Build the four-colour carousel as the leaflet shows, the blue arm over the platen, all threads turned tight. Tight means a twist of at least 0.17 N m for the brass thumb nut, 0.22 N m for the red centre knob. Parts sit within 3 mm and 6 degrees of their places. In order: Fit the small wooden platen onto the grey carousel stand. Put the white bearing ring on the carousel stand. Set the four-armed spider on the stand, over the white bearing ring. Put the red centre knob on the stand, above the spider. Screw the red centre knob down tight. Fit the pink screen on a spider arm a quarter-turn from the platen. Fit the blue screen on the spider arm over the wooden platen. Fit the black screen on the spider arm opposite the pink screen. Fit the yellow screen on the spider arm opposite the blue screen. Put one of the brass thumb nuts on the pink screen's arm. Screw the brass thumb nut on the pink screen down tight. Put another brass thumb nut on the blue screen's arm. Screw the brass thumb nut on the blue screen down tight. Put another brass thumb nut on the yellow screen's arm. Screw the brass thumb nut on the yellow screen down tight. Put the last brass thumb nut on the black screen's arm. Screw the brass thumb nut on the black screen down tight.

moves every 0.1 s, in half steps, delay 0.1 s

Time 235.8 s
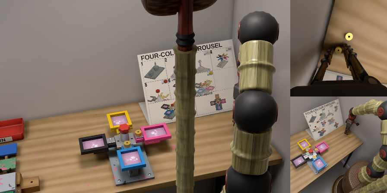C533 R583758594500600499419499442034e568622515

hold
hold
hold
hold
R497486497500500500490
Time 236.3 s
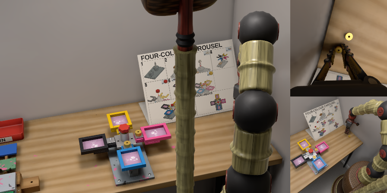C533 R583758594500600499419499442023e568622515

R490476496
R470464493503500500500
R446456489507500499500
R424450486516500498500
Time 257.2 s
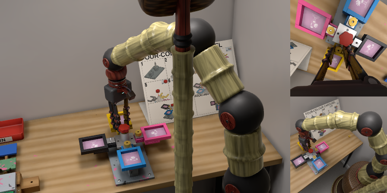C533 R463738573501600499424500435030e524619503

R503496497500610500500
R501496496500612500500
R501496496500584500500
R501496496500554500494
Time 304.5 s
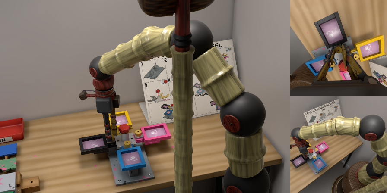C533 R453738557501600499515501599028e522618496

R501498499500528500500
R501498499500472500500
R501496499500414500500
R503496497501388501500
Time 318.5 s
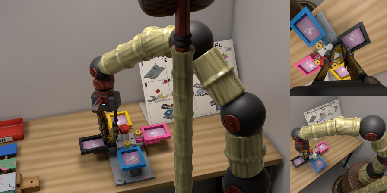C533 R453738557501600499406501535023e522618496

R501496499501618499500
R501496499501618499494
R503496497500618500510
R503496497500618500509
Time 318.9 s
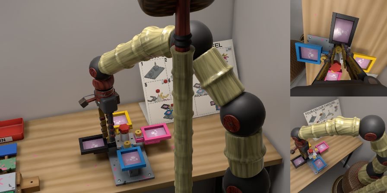C533 R453738557501600499465501594023e522618497

R503496497500606500500
R503496497500552500500
R503496497500492500500
R501496499500464500500
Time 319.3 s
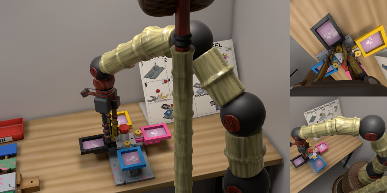C533 R453738557500600498532501595032e522618497

R501498499500460500500
R501498499501462501500
R501496499501456501500
R503494497500428500500
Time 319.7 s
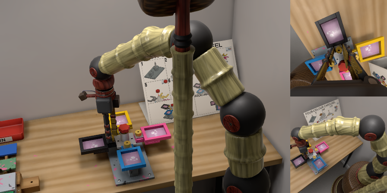C533 R453738557500600499505501600032e522618497

R503496497500398500500
R504498499500386500500
R504496499500384500486
R503496497500382503500
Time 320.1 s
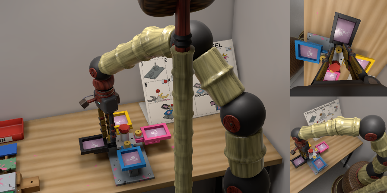C533 R453738557501600499440501580032e522618496

R501496499500398503500
R501496499500482500500
R501496499499570499500
R501498499500610500500
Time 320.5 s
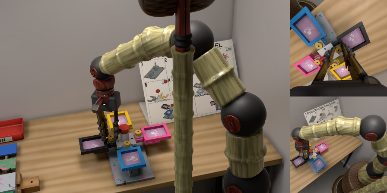C533 R453738557500600499406501535027e522618496

R501496499501618499500
R500496497501618499500
R500496497500618500509
R501496499501618501500
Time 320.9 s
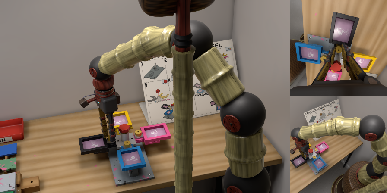C533 R453738557501600499465501594023e522618497

R503496497500494500500
hold
R503496497500472500500
hold
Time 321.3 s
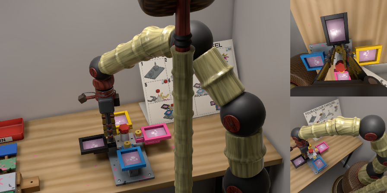C533 R453738557501600499485501599025e522618497

hold
R503496500500476500500
R503496500499450501500
R501498499499426501500
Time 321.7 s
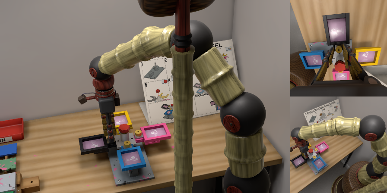C533 R453738557501600499477501597032e522618497

R501498499501414501500
R503498500501422501500
R504496499499438501483
R503496497500466500500
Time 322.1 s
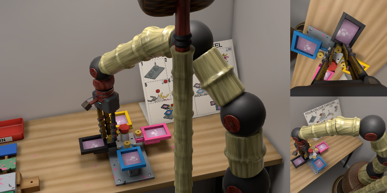C533 R453738558501600499428501569032e522618496

R501496499500490500500
R501496499500498500500
hold
hold
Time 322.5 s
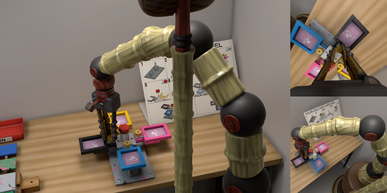C533 R453738557501600499418501557023e522618497

hold
hold
R500496500501514501490
R500496500501526501500
R501496501500530500500
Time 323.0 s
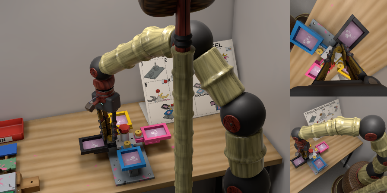C533 R453738557501600499420501560023e522618497

R501496501500530500500
R503496500501524501500
R503496500501516501500
R503496500500512500500
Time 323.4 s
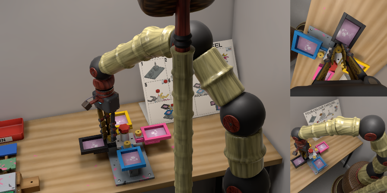C533 R453738557500600499433501574022e522618497

R503496500501512499500
R503496500501512499500
R503496500501512501500
R503496497500498500500
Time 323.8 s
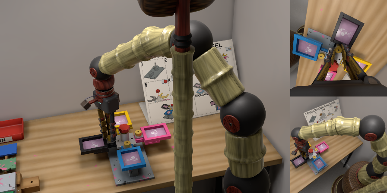C533 R453738557501600499438501579022e522618497

hold
hold
hold
hold
R501496499500506500500
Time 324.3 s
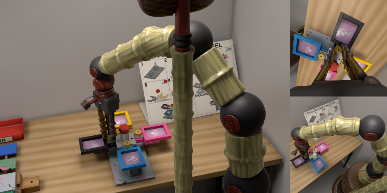C533 R453738557501600499438501578022e522618497

R501496499500512500500
R504496499500514500500
R504496499500512500500
R504496499500508500500
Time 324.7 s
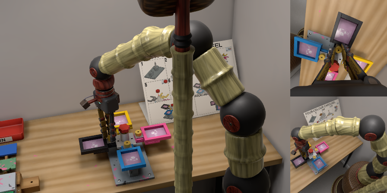C533 R453738557501600499443501582023e522618497

hold
hold
R503496497500502500510
R503496497500502500509
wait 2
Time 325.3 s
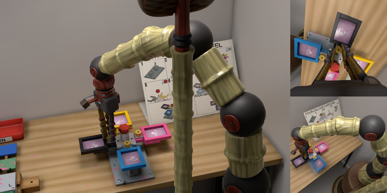C533 R453738557500600499445501583023e522618497

hold
hold
hold
hold
R504484499
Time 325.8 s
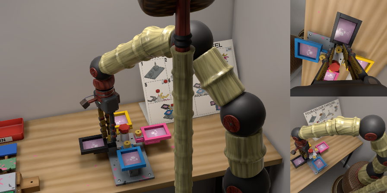C533 R453738557501600498445502584032e522618497

R506470497501498501500
R514448491503488503500
R527428484507476504540
R541412476510462507540
